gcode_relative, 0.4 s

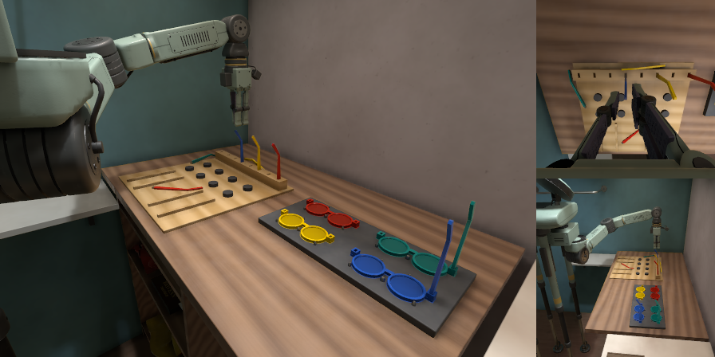R 739 297 980, 5 0 -100, -8 -100 0, 20. Base. Camera 207 -403 1135, 64 67 -37, 73 -68 3

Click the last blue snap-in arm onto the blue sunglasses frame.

G91 G1 X1.6 Y-1.0 Z-28.8 A0.0 B0.0 C0.5 S20.0
